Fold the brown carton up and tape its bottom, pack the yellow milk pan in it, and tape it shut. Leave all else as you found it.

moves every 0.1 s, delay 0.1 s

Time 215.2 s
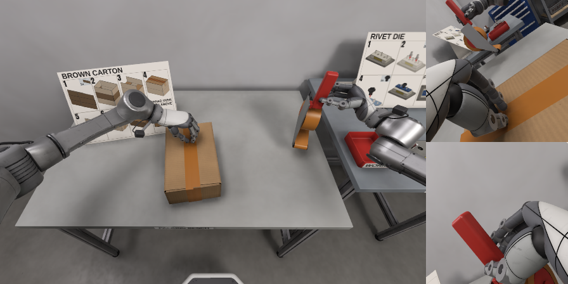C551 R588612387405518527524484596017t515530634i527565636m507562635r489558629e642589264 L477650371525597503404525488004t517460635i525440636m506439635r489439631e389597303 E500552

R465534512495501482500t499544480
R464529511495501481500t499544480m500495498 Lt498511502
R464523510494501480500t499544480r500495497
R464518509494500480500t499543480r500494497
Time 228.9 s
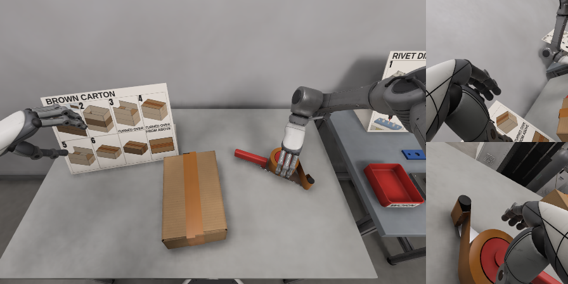C552 R571668361500600500463499407104t507474625i525630623m506631623r489630620e599565325 L414597327543579544445562444069t512491634i525406635m507406635r489406631e350576212 E500552

R500513499t500500499r500496503
Rt500503501i500495503m500495503
Rt499505503m500498500r500497503
Rt499503502r500496503
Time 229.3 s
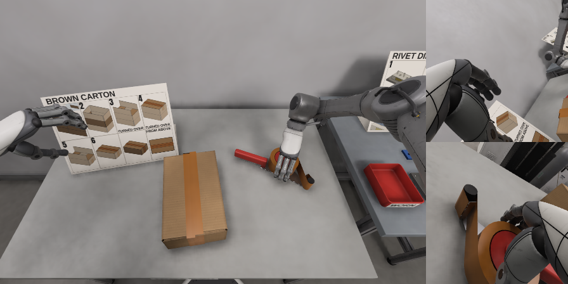C552 R571674361500600500463500407104t507473625i525626626m506627627r489626624e597570325 L414597327543579544445562444069t512491634i525406635m507406635r489406631e350576212 E500552

Rt499503501i500497501m500498500r500496503
Rt499504501i500497501m500498501r500497502
Rt500498498i500500501m500499502r500497502
Rt500500499i500497503m500496504r500494503
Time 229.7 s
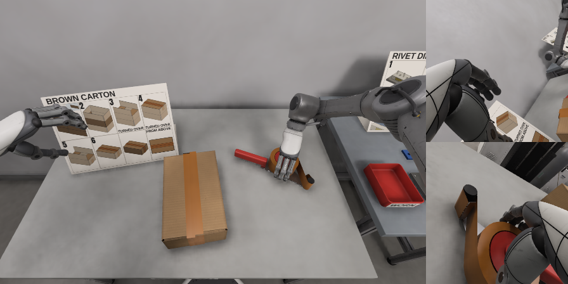C552 R571674361500600500463500407104t507478628i525622628m506624627r489622627e597570325 L414597327543579544445562444069t512491634i525406635m507406635r489406631e350576212 E500552

Rt500503501i500494505m500493506r500491504
R501499499500501500500t501508504i500490506m500490506r500490503
Rt501510505i500489505m500489504r500489502
R501500499500500500500t501507503i500489503m500489502r500494500
